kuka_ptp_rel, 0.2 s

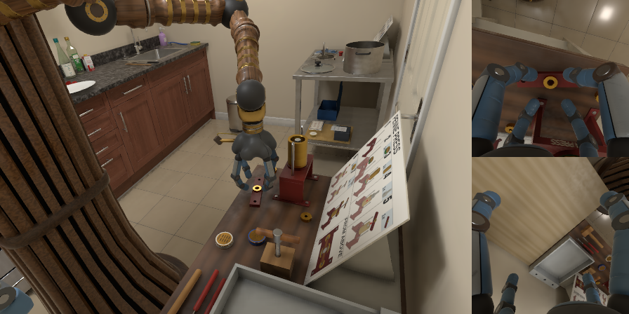R joints -34 100 85 119 79 90 5, 550 -435 368, 0 0 -100, 0 100 0, 195, tips 0 -110 179, 109 0 179, 0 109 179, -109 0 179. L joints 61 85 -120 121 -111 67 -145, 520 289 54, 0 0 -100, -86 51 0, 65, tips 0 42 179, 42 0 179, 0 -42 179, -43 0 179. Torso joints 430. Camera 809 -354 590, -41 74 -53, 90 43 -10

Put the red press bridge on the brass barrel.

L: PTP_REL {A1 -0.17, A2 -0.54, A3 -0.73, A4 -0.61, A5 -0.70, A6 -0.47, A7 -0.03}
L: GRIP(64.7)
